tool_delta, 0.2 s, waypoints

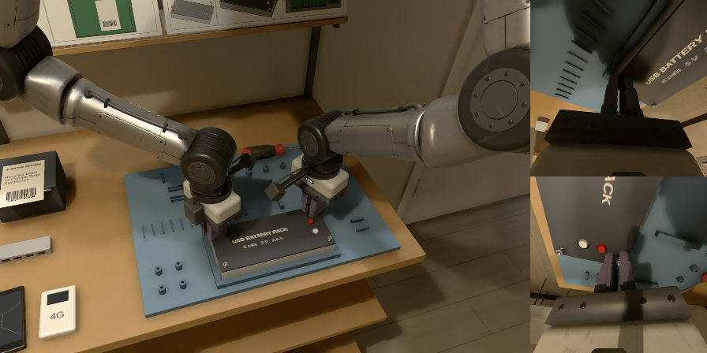R 122 628 573, 0 100 0, -71 0 70, 8. L -66 627 509, 0 100 0, 69 0 -73, 8. Base. Camera 688, 3 69 72, 100 -4 0

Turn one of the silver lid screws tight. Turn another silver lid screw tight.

R500500500500500500510 L500501500500500499510 B500500500
